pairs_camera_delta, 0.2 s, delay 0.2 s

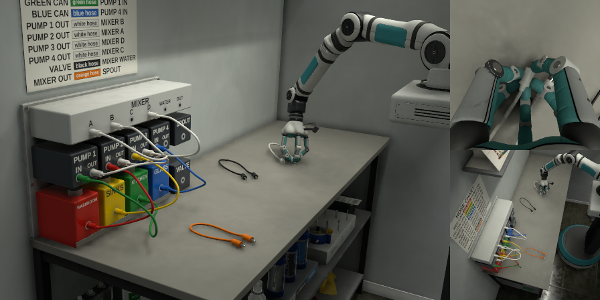R 268 35 2078, -9 99 -9, -99 -8 11, 17, tips 0 -17 144, 26 -8 147, 9 13 144, -9 14 144, -15 -5 143. Base. Camera 641, 3 -96 -29

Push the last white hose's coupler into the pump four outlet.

position x=+0 y=+1 z=+2 rotation rx=-10.8 ry=-1.0 rz=-2.5 grip=-17 thumb thumb_x=+0 thumb_y=+3 thumb_z=-1 index index_x=-15 index_y=+4 index_z=-6 middle middle_x=-3 middle_y=-5 middle_z=-3 ring ring_x=+2 ring_y=-5 ring_z=-2 little little_x=+4 little_y=+2 little_z=-2 | base forward=+0 left=+0 turn_left=+0.0
